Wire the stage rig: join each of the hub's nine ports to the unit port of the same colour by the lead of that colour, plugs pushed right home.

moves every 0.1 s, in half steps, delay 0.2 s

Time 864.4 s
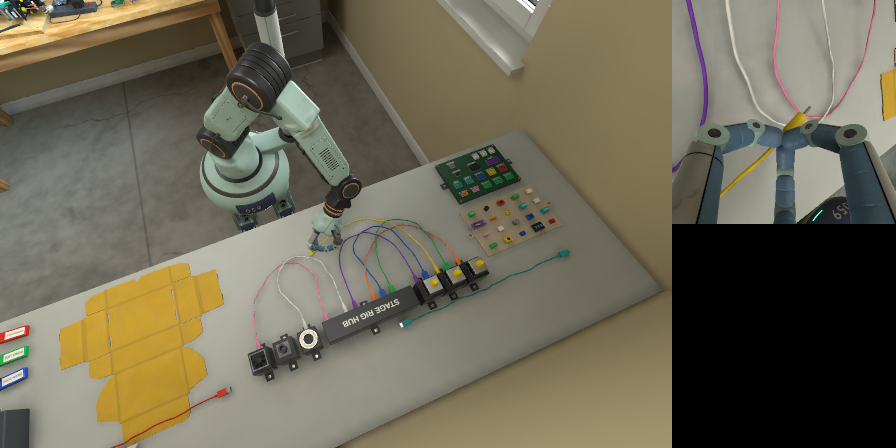C564 R475739343464581454407475528001t500491633i505503630m493506633e455613386

R542500464501462497500t500513491m517488485
R542500464500462496500t500513490i487492489m517488484
R539500463500462496500t500514490i486492488m518487483
R541502462501462497500t500514489i485491487m519487482
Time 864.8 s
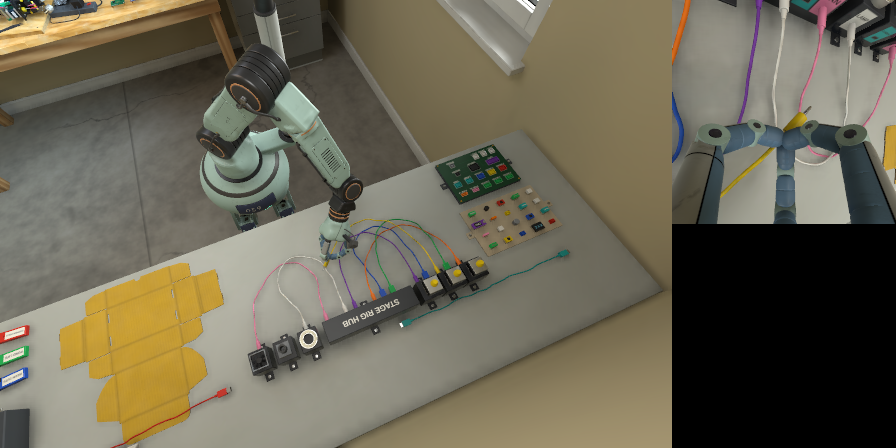C564 R484738335480582446403477502000t500491633i505503630m493506634e454613385

R541504462501462497500t500515488i485491486m519487481
R541508462500462496500i484491485m520486480
R538510461500462496500t500516487i483490484m521486479
R538512461501462497500
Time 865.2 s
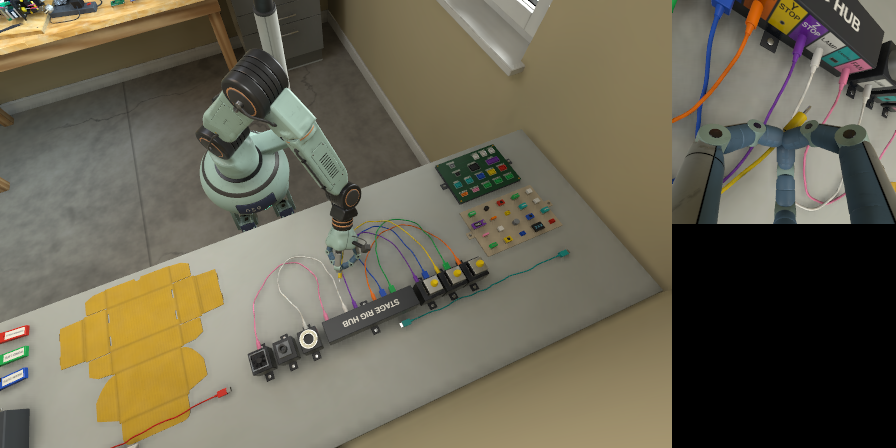C564 R494739327497582443406479474000t500491633i505503631m493506634e453614382

R537516459501464497500t500517486i482490483m522485477
R532522462500466496500
R525524466500468496500t500518485i481489482m523485476
R513516482501480497500
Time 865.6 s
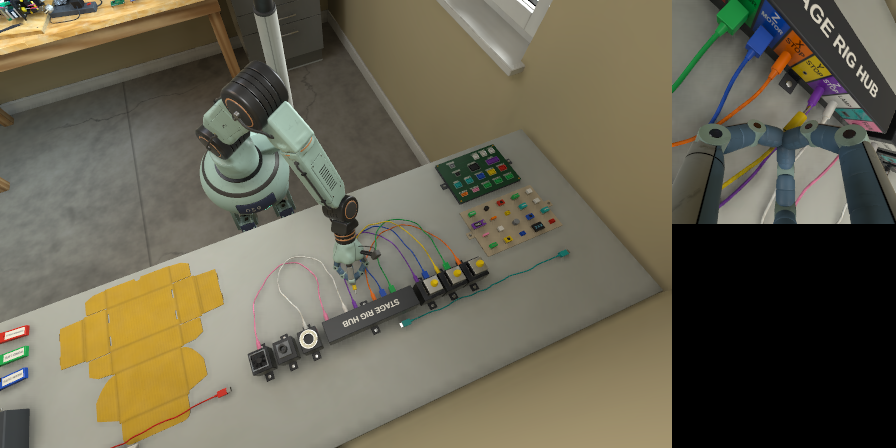C564 R502742318515582445416481449000t500492633i505503631m493506634e453617376

R503506494
R502498499500498500500t500515488i485491486m519487481
R500498500t500513489i487492488m517488483
hold
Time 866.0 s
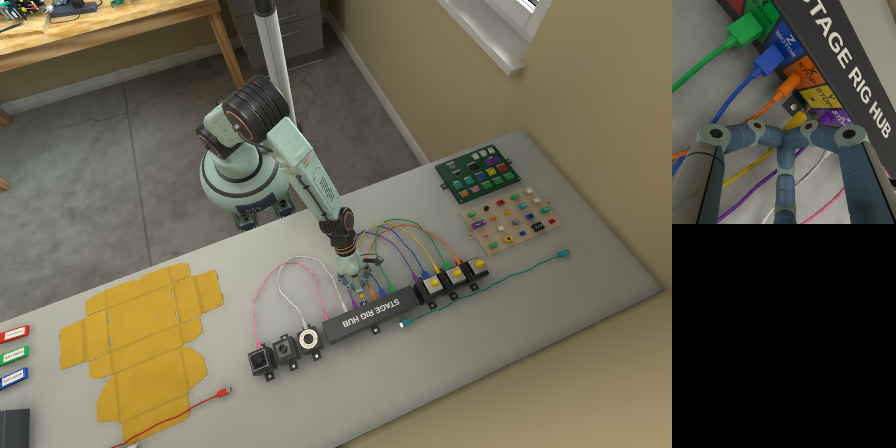C564 R506745313524582448425482437000t500492633i505503631m493506634e453620372

hold
R502506495497498499500
R504510491495496498500
R504508491
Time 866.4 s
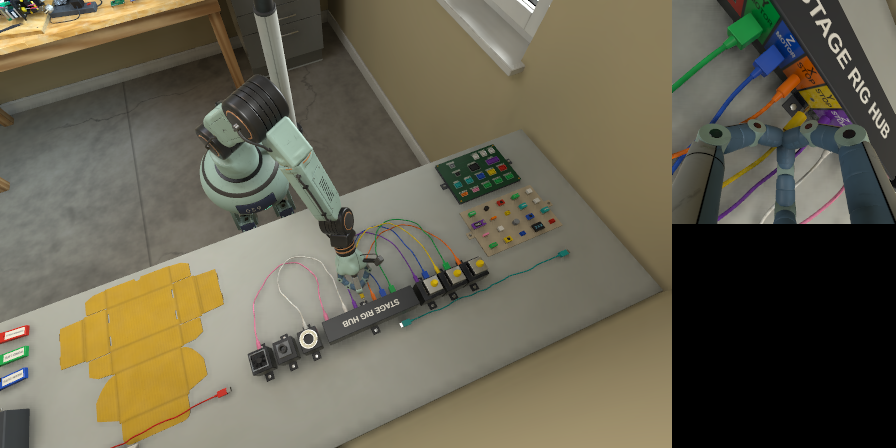C564 R506745313524582448425482436000t500491633i505503631m493506634e453619372

R503504494
R503500494499500498500
R504500491
R503500489
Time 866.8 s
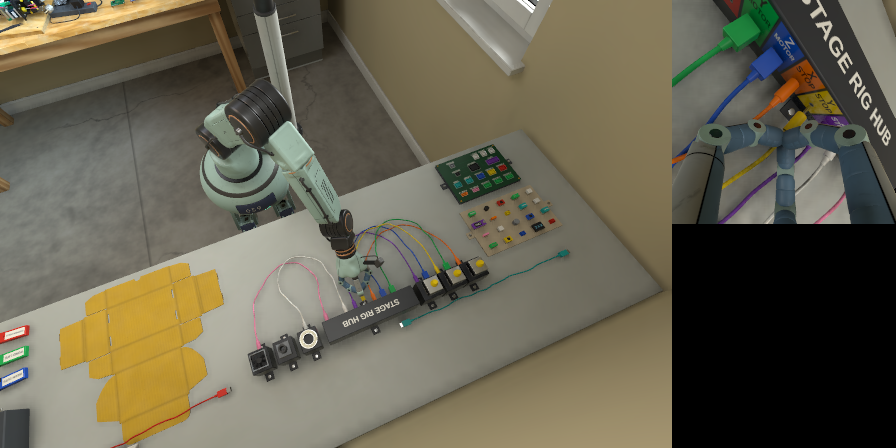C564 R507746312526581447426481435000t500491633i505503631m493506634e454621371

R504500491
Rt500514489i486492487m519487482
R503500494t500516488i484491485m520486480
Rt500517486i482490483m522485477
